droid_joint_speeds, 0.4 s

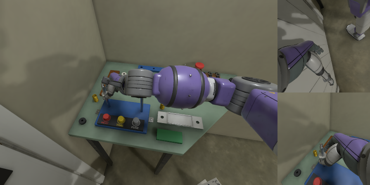R joints 80 37 -73 117 24 -64 104, 511 19 914, 10 57 -81, 98 -17 0, 12, tips 15 28 124, 15 65 126, 6 44 67, -10 42 59. L joints 2 14 -7 37 -1 -15 10, -34 331 403, -62 17 -76, -78 -7 62, 96, tips 15 12 123, 21 -106 124, 4 -106 125, -13 -107 122. Torso joints 430. Base. Head -16 50. Camera 161 -21 1308, 62 -17 -77, -27 -96 0

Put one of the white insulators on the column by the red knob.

[-0.24, -0.05, -0.16, -0.30, -0.36, 0.34, 0.11, 1.00, 0.000, 0.000, 0.000, 0.000, 0.000, 0.000, 0.000, 0.000, 0.000, 0.000, 0.000, 0.000, -0.01, 0.00, 0.00, 0.01, 0.00, 0.00, 0.00, 0.00, 0.000, 0.000, 0.000, 0.000, 0.000, 0.000, 0.000, 0.000, 0.000, 0.000, 0.000, 0.000, -0.001, 0.000, 0.000, 0.000, 0.00, 0.00]
